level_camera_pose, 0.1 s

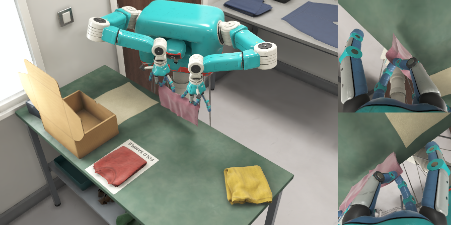R -68 1109 1530, 1 100 1, 65 -2 76, 0, tips 0 -2 122, 75 0 122, 0 7 123, -76 0 122. L 93 1109 1378, 1 100 1, -65 1 -76, 0, tips 0 4 121, 75 0 122, 0 -4 122, -81 0 120. Base. Camera 1257, -2 64 76, 100 3 0
R483777633501600501565498576000t500500500i500500500m500500500r500500500 L523777595501600501435501424000t500500500i500500500m500500500r500500500 B500500500

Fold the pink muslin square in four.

R482780632502600504565496576000t500528474m500459456r501500500 L523780594503600502435504424000t500473476m500538458r496500497
